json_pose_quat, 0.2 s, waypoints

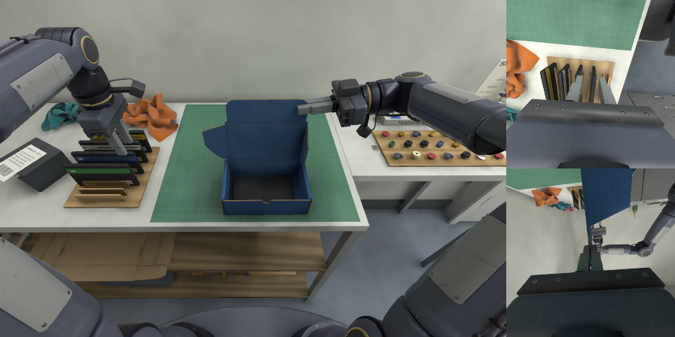R 508 -112 1058, 0 99 -17, -100 0 0, 2. L 476 309 977, 2 -1 -100, -100 0 -2, 30. Base. Head 0 49. Camera 50 0 1379, 66 0 -75, 0 -100 0
{"right": {"position": [0.508, -0.112, 1.058], "rotation": [0.456, -0.539, 0.542, 0.457], "gripper": 0.002}, "left": {"position": [0.476, 0.309, 0.977], "rotation": [0.003, -0.706, 0.708, -0.011], "gripper": 0.030}, "base": [0.000, 0.000, 0.000], "head": [-0.002, 0.854]}

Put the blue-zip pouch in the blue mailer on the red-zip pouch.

{"right": {"position": [0.508, -0.112, 1.057], "rotation": [0.454, -0.541, 0.544, 0.455], "gripper": 0.000}, "left": {"position": [0.497, 0.361, 0.972], "rotation": [0.003, -0.706, 0.708, -0.004]}}
